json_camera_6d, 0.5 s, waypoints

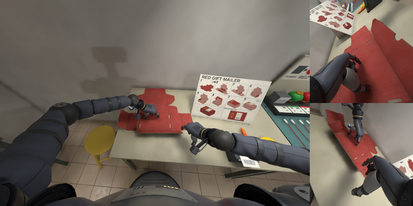R 183 186 579, -1 62 78, -43 -71 56, 57, tips 15 -2 124, 15 96 125, 6 44 74, -10 40 66, -22 39 60. L -23 108 756, 0 64 77, -99 11 -9, 50, tips 15 -3 124, 15 -92 125, 6 -43 74, -10 -40 66, -22 -39 60. Base. Head 0 50. Camera 1444, 0 -64 -76
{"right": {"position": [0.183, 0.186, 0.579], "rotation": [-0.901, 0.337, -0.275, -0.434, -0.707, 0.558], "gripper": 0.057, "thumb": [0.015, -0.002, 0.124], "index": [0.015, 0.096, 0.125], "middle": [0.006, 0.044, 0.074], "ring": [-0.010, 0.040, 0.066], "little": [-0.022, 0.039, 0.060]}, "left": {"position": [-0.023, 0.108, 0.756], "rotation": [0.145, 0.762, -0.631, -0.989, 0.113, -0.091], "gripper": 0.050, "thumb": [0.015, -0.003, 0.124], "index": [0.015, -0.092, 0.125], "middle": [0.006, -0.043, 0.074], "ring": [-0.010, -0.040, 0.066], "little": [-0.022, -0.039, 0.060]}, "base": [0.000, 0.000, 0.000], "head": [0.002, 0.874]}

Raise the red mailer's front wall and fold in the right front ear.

{"right": {"position": [0.189, 0.189, 0.578], "rotation": [-0.883, 0.360, -0.301, -0.469, -0.686, 0.556], "gripper": 0.057, "thumb": [0.015, -0.002, 0.124], "index": [0.015, 0.096, 0.125], "middle": [0.006, 0.044, 0.075], "ring": [-0.010, 0.040, 0.067], "little": [-0.022, 0.040, 0.059]}, "left": {"position": [-0.028, 0.122, 0.770], "rotation": [0.138, 0.758, -0.637, -0.990, 0.105, -0.090], "gripper": 0.025, "thumb": [0.012, -0.018, 0.125], "index": [0.017, -0.077, 0.126], "middle": [0.006, -0.043, 0.074], "ring": [-0.010, -0.040, 0.066], "little": [-0.021, -0.039, 0.059]}, "base": [0.000, 0.000, 0.000], "head": [0.003, 0.872]}
